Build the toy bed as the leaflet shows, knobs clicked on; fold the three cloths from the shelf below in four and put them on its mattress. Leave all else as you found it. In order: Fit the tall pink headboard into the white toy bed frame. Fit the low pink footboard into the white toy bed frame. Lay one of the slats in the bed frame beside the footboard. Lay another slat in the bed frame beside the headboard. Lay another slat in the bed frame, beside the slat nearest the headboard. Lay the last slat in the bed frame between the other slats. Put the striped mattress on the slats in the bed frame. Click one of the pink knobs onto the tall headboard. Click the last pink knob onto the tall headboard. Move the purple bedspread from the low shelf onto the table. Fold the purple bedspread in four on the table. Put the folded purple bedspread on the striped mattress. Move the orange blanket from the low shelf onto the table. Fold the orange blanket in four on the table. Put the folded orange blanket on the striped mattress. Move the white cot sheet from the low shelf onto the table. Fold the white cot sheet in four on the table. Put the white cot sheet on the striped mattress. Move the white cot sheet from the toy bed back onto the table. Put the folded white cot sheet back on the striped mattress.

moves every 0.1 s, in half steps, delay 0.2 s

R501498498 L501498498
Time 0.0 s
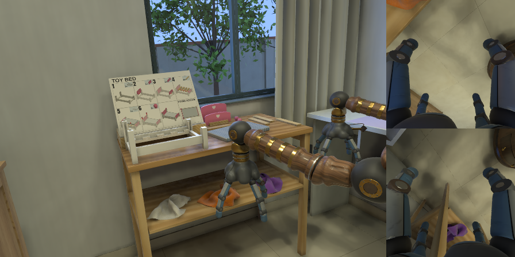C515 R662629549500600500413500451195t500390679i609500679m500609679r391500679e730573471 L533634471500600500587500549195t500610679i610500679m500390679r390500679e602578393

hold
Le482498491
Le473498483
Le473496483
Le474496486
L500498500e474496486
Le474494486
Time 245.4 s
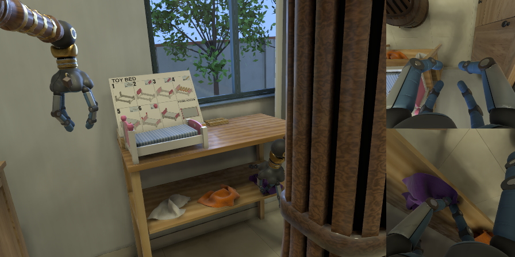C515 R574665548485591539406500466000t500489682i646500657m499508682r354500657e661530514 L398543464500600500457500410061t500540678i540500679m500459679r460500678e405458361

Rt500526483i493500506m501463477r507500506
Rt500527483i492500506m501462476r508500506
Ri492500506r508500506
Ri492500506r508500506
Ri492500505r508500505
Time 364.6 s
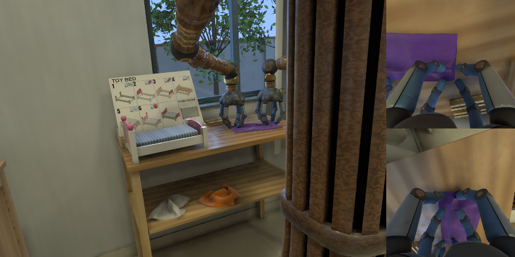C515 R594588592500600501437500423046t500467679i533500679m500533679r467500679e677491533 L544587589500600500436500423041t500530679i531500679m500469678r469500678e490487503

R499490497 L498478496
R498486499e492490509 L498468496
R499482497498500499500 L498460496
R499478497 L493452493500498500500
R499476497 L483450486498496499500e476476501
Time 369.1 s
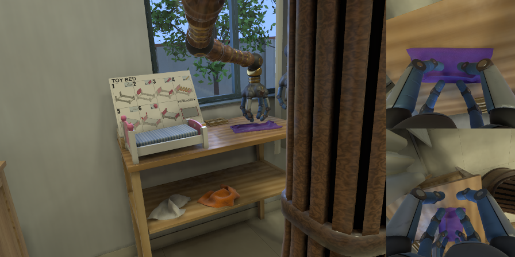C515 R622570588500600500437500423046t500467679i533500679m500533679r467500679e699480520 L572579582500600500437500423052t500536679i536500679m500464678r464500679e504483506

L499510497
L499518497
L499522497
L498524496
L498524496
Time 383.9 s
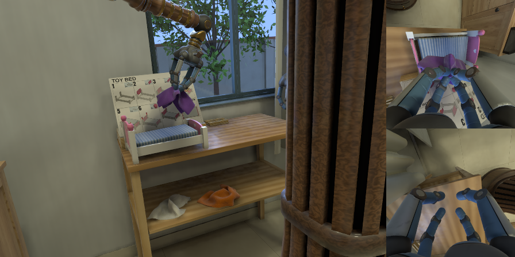C515 R622570588500600500437500423046t500467679i533500679m500533679r467500679e699479520 L477527536454587483466465413007t500514680i514500680m501487680r487500680e436434480

L434504470493500519500e512464500
L436502471494500520500e506482499
L436506471493500519500e498496496
L434508470493500519500
L437510472493500519500
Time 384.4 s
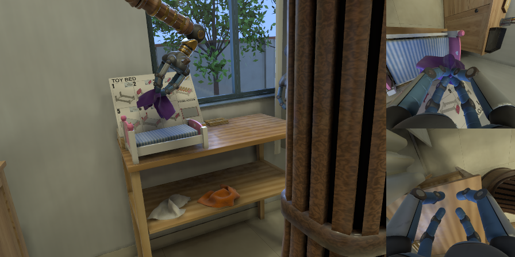C515 R622570588500600500437500423046t500467679i533500679m500533679r467500679e699479520 L458528528439576478473454415007t500514680i514500680m501487680r487500680e436426478

L457518478496500514500
L477526488497500508500
L492528495
L498522496
L499512497e506508509
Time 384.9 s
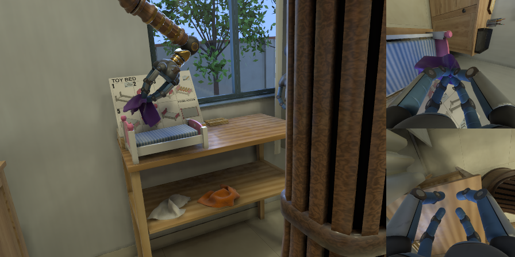C515 R622570588500600500437500423046t500467679i533500679m500533679r467500679e699479520 L446532523430567474479447418007t500514680i514500680m501487680r487500680e434429477

L499504497
hold
hold
hold
hold
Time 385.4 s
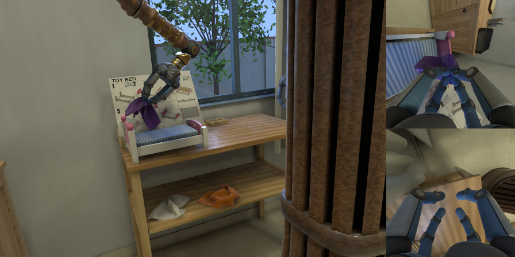C515 R622570588500600500437500423046t500467679i533500679m500533679r467500679e699479520 L446536523430567474480447418007t500514680i514500680m501487680r487500680e435431478

hold
L498500499
hold
hold
hold
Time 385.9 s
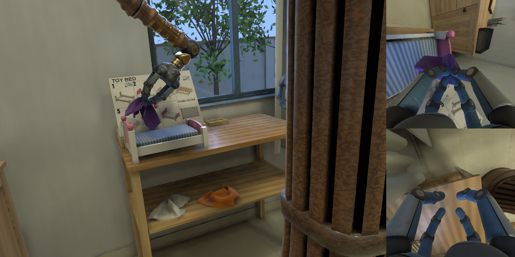C515 R622570588500600500437500423046t500467679i533500679m500533679r467500679e699479520 L446536523430567474480447418007t500514680i514500680m501487680r487500680e435431478

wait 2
L502502497
L504508498
L506514499
L506516502
L511520502
L513524501
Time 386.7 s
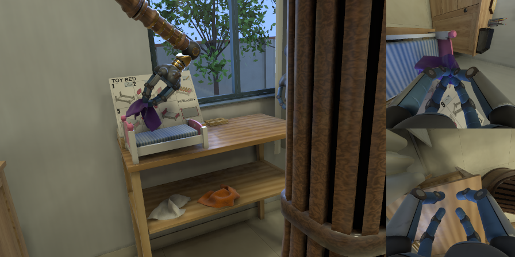C515 R622570588500600500437500423046t500467679i533500679m500533679r467500679e699479520 L447538523430567474480447418007t500514680i514500680m501487680r487500680e435432479

L515524502
L516522505
L518522505
L521522504e520520520
L521520504
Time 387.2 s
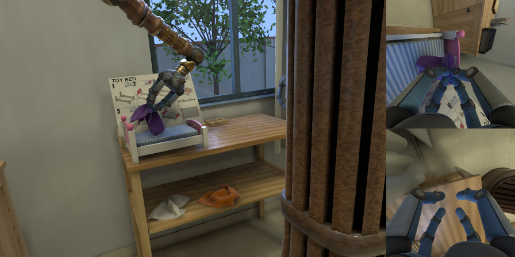C515 R622570588500600500437500423046t500467679i533500679m500533679r467500679e699479520 L451544525430567474480447418007t500514680i514500680m501487680r487500680e438438483

L520520506
L520520506
L521520504
L521518504
L521520504
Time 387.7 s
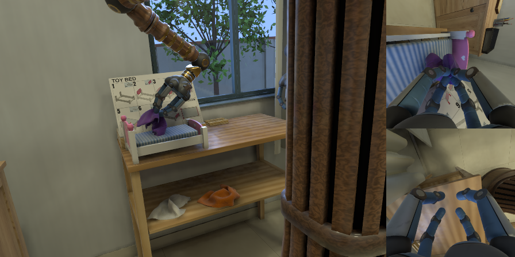C515 R622570588500600500437500423046t500467679i533500679m500533679r467500679e699479520 L457550527430567474480447418007t500514680i514500680m501487680r487500680e443444487

L520520506
L520520506
L521518504e526518519
L521518504
L518516505504502498500
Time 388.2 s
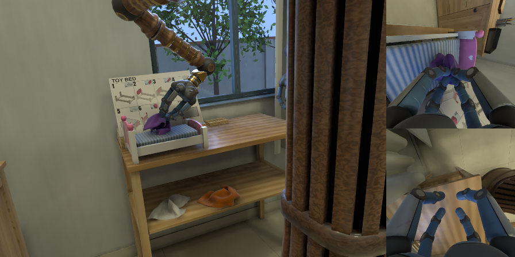C515 R622570588500600500437500423046t500467679i533500679m500533679r467500679e699479520 L463556529430567474480447418007t500514680i514500680m501487680r487500680e447449491

L515514502503502495500
L512510503503500492500
L512508503504500490500
L511506502504500490500
L509504501504500490500
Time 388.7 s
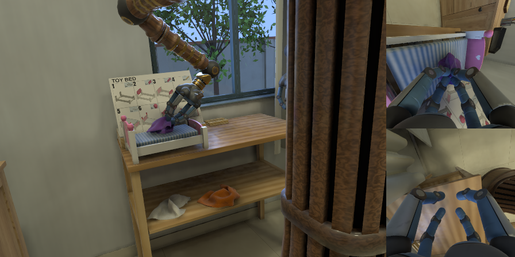C515 R622570588500600500437500423046t500467679i533500679m500533679r467500679e699479520 L467560531431568475478448417007t500514680i514500680m501487680r487500680e450452493

L509504501505500489500
L509504501505500489500
L507506500505500489500
L507506500505500489500
L507504500504500490500
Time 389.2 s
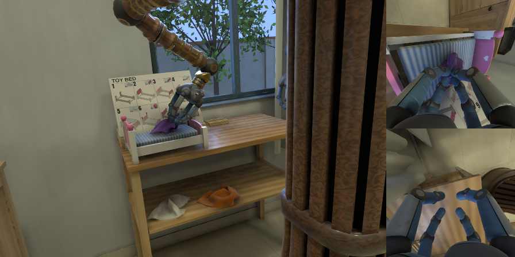C515 R622570588500600500437500423046t500467679i533500679m500533679r467500679e699479520 L471562532439576478473454415007t500514680i514500680m501487680r487500680e447453490

L507502500503500492500
L504502500502500494500
L501502498
L499500497501500498500
L499500497
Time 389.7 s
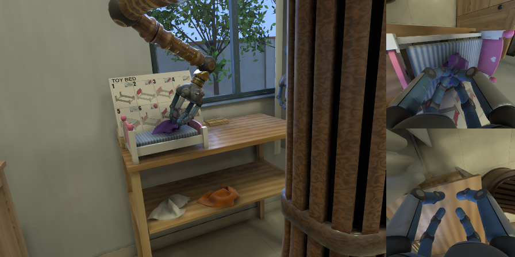C515 R622570588500600500437500423046t500467679i533500679m500533679r467500679e699479520 L473564533445581480470459414007t500514680i514500680m501487680r487500680e444454488

Le504496505
hold
hold
hold
hold
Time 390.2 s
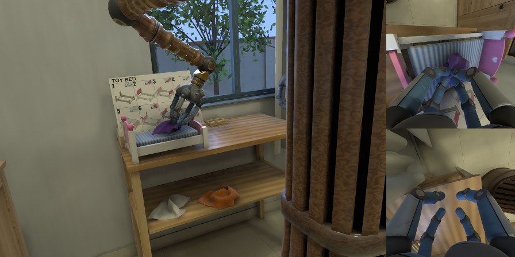C515 R622570588500600500437500423046t500467679i533500679m500533679r467500679e699479520 L473564533446582480469459414007t500514680i514500680m501487680r487500680e444453488

L498492496502500497500
L495486497503500492500
L492478495505500489500
L488472492504500486500
L485464493506500483500
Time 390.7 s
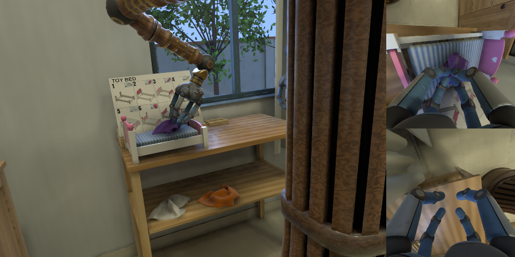C515 R622570588500600500437500423046t500467679i533500679m500533679r467500679e699479520 L473563533448583481468461414007t500514680i514500680m501487680r487500680e441452487

L484458492508500479500
L482454491508500477500e449472446
L482456491508498477500
L483456494508498477500
L484456492508500477500
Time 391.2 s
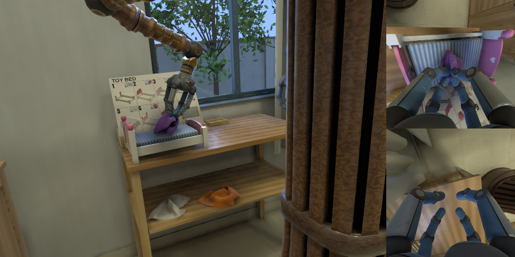C515 R622570588500600500437500423046t500467679i533500679m500533679r467500679e699479520 L470553532463592487462472412007t500514680i514500680m501487680r488500680e428445474

L485454493507500478500
L490450494507500478500e465484444
L495444497507500478500
L501440498507500478500
L510446504508500479500
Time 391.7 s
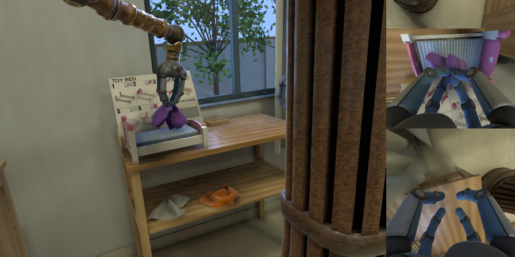C515 R622570588500600500437500423046t500467679i533500679m500533679r467500679e699479520 L467541531483598494458487410007t500514680i514500680m501487680r488500680e416440457

L519456507506500483500
L534472514502500489500e505498510
L545486522
L554496527
L560502529
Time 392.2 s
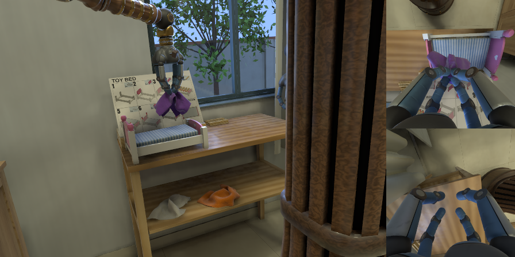C515 R622570588500600500437500423046t500467679i533500679m500533679r467500679e699479520 L472528533499600500457499410007t500514680i514500680m501487680r488500680e412438450

L561502527e535504556
L559502526503500499500
L559502526
L558504528
L557504529e541506550
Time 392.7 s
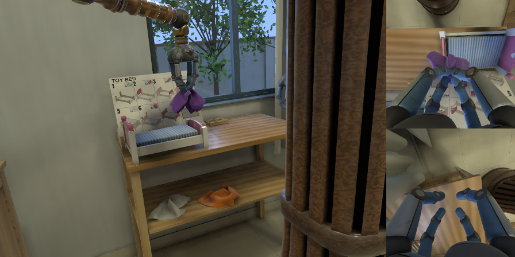C515 R622570588500600500437500423046t500467679i533500679m500533679r467500679e699479520 L488528541499600500457499410007t500514680i514500680m501487680r488500680e421439464

L558504528
L559502526
L559502526
L558502528e550512548
L558502528e550504544
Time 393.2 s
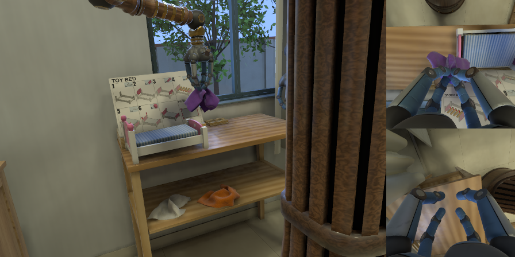C515 R622570588500600500437500423046t500467679i533500679m500533679r467500679e699479520 L505530550499600500457500410007t500514680i514500680m501487680r488500680e432441477

L558502528e550506541
L558504528e551512540
L558502528e553510539
L558502525
L550500522
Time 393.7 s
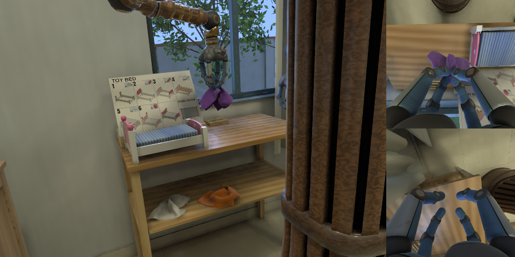C515 R622570588500600500437500423046t500467679i533500679m500533679r467500679e699479520 L521531558500600500457500410007t500514680i514500680m501487680r488500680e445443489

L541502517
L530502512
L519500507
L510498504
hold
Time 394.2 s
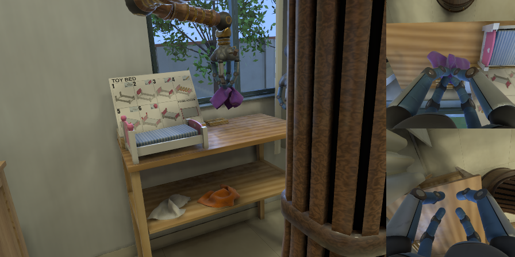C515 R622570588500600500437500423046t500467679i533500679m500533679r467500679e699480520 L534532564499600500457499410007t500514680i514500680m501487680r488500680e457445496

hold
hold
hold
hold
hold
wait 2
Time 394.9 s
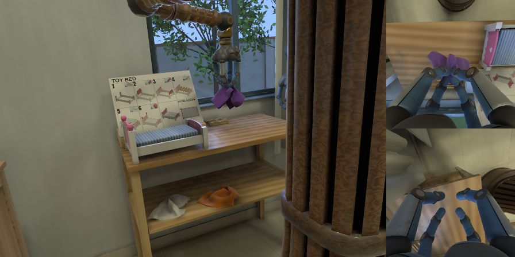C515 R622570588500600500437500423046t500467679i533500679m500533679r467500679e699480520 L536532566500600500457500410007t500514680i514500680m501487680r488500680e458446497

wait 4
L504504498
L510510499e517508511
L516514501e521506511
L521518501
L527526503
L529528507
L532534506
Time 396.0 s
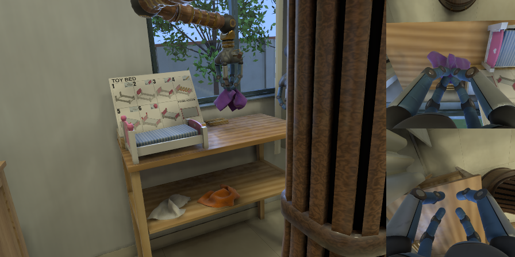C515 R622570588500600500437500423046t500467679i533500679m500533679r467500679e699480520 L538535566500600500457500410007t500514680i514500680m501487680r488500680e461447499

L533532504
L533530504
L532532506e540522516
L532532506e541520514
Re496502502 L533530504e539522513
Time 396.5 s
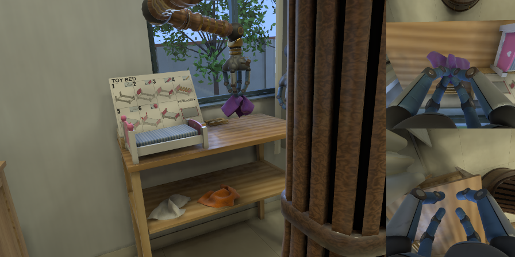C515 R622570588500600500437500423046t500467679i533500679m500533679r467500679e699480520 L547543568500600500457500410007t500514680i514500680m501487680r488500680e470454503

L531534503e539528513
L530534505e537532509
L526528507e537522509
L518536505e533524507
L508540503e521530504
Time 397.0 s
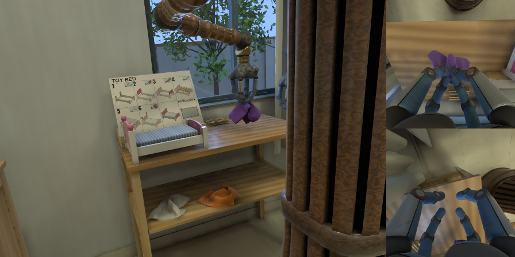C515 R622570588500600500437500423046t500467679i533500679m500533679r467500679e699479520 L557554571499600500457500410007t500514680i514500680m501487680r488500680e479459506

L501540503e515530502
L492544502e512532500
L488542504e510526499
L487544501
L489546498
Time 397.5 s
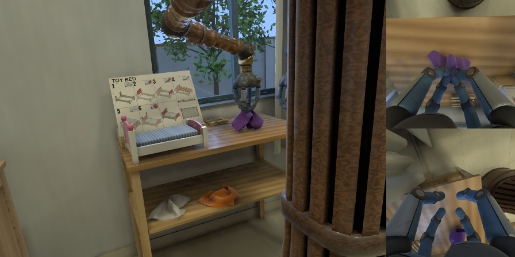C515 R622570588500600500437500423046t500467679i533500679m500533679r467500679e699479520 L559566573499600500457499410007t500514680i514500680m501487680r488500680e484466506

L492538497
L495530497
L497522498
L497514498
L498508496
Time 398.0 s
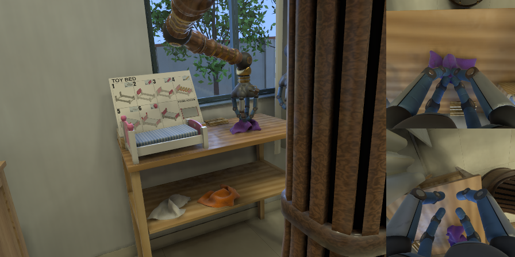C515 R622570588500600500437500423046t500467679i533500679m500533679r467500679e699479520 L557577573500600500457500410007t500514680i514500680m501487680r488500680e485473506

hold
hold
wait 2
L497498498
L493498496
L490500494
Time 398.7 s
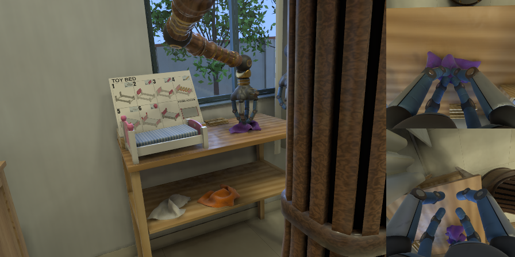C515 R622570588500600500437500423046t500467679i533500679m500533679r467500679e699479520 L557580573500600500457500410007t500514680i514500680m501487680r488500680e485474505

L488502492
L484502492
L481502493e494500498
L482504491e496498500
L485504490
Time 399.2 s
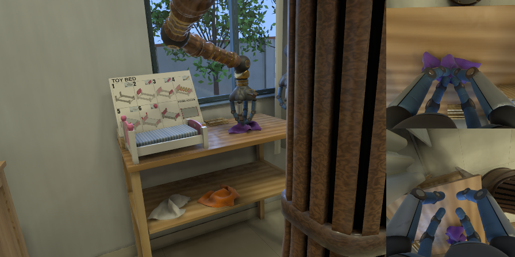C515 R622570588500600500437500423046t500467679i533500679m500533679r467500679e699479520 L554580572500600500457500410007t500514680i514500680m501487680r488500680e482475505

L483506489
L482508491
L484510492
L487508491
L488508492
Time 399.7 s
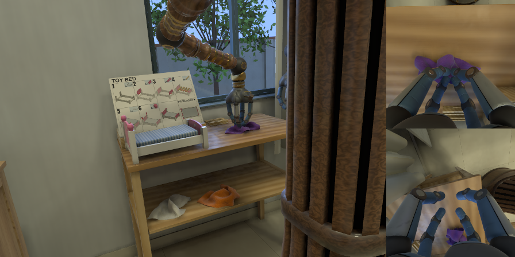C515 R622570588500600500437500423046t500467679i533500679m500533679r467500679e699479520 L550582571500600500457500410007t500514680i514500680m501487680r488500680e478474504

L490506494
L492504495
L493502496
L496502495
hold
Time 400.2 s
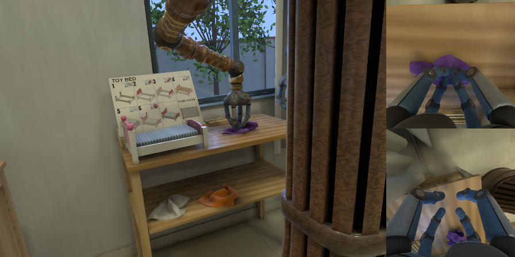C515 R622570588500600500437500423046t500467679i533500679m500533679r467500679e699479520 L547585569500600500457500410007t500514680i514500680m501487680r488500680e476476503

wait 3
L499500497
L499502497
L501506498
L501508498
L501508498
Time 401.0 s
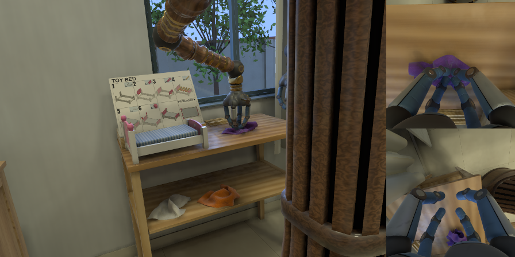C515 R622570588500600500437500423046t500467679i533500679m500533679r467500679e699479520 L546585569500600500457500410007t500514680i514500680m501487680r488500680e475476502

L499508497
L499508497
hold
L499506497
hold
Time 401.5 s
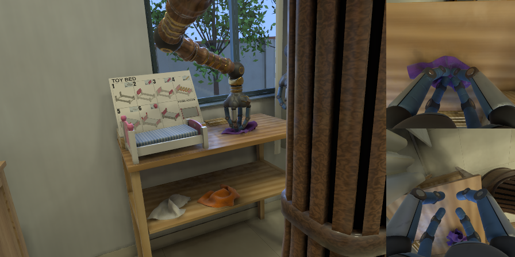C515 R622570588500600500437500423046t500467679i533500679m500533679r467500679e699479520 L547587570500600500457500410007t500513680i514500680m501487680r488500680e476477502

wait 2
Li468500478m499532478r532500478
Lt500489491i480500486m499520486r519500486
Lt500510498i504500495m499495495r494500495
Lt500520499i522500499m500476500r475499500
Lt500520500i525499501m500474501r474499500
Lt500516501m500479502r478499502
Lt500507501i508500501m500492501r486500501
